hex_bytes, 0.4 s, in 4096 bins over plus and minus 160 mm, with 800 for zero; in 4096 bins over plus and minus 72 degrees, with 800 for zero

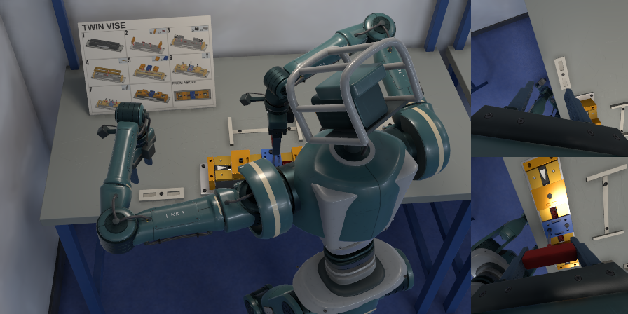R 102 1217 1129, 0 100 -1, -1 1 100, 80. L -260 1233 1033, 0 100 1, 42 -1 91, 61. Base. Camera 1409, 0 75 66, 100 1 0

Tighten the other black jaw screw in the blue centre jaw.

8008008008007FE8885F9800800800800800800724800800800
